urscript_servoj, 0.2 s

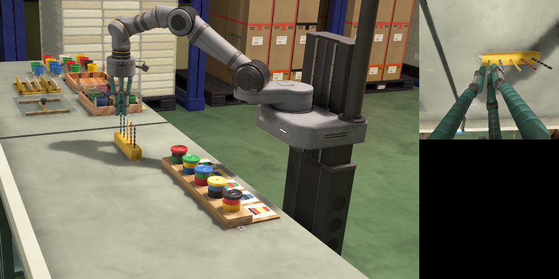R joints 8 39 50 61 -23 82 -110, 542 -364 123, 0 0 -100, -64 77 0, 17. Torso joints 786. Base. Camera 1111 1427 706, -44 -83 -34, -89 44 6
servoj([0.1340, 0.6750, 0.8789, 1.0581, -0.4098, 1.4277, -1.9129])
rq_move(221)
set_torso([0.786])
set_base([0.000, 0.000, 0.0000])

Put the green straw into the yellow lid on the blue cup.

servoj([0.1160, 0.6971, 0.9057, 1.0755, -0.3882, 1.3694, -1.8956])
